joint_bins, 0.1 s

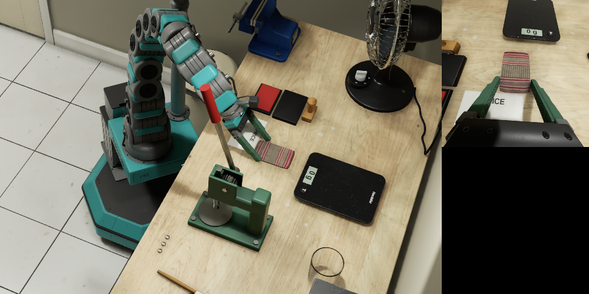R joints 5 -3 -7 21 -135 -26 -48, 496 195 895, 47 47 -75, 71 -71 0, 68. Torso joints 194. Camera 1593 -474 2512, -55 27 -79, 38 92 5

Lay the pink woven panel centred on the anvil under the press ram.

129 128 128 127 128 127 129 184 128
